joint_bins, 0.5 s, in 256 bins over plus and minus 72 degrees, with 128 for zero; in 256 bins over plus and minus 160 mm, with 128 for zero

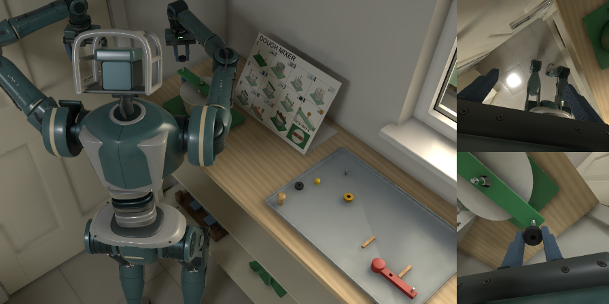R joints 97 7 -84 50 -89 100 -147, 585 -54 1032, 1 0 -100, -19 98 0, 29. L joints 151 47 -119 108 132 -97 53, 357 218 1177, 0 0 -100, 0 -100 0, 110. Torso joints 369. Base. Camera -1006 -391 2203, 68 7 -73, 9 -100 -1

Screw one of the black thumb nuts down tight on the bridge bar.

126 129 128 131 128 126 129 1 128 128 128 128 128 128 128 255 128 128 128 128
